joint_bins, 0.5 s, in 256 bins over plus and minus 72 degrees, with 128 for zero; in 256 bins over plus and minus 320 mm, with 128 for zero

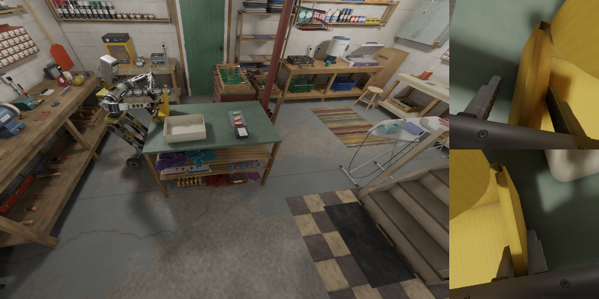R joints 114 40 -123 105 -100 53 -120, 528 -167 881, 45 7 -89, 16 -99 0, 9. L joints 109 24 -111 107 -106 70 -82, 487 60 895, 47 1 -88, 17 -98 8, 62. Torso joints 320. Base. Camera 1241 -1575 1925, 0 70 -72, 100 4 3

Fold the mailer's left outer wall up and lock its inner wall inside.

125 128 126 128 121 124 133 15 127 123 125 125 127 132 127 145 128 128 128 128
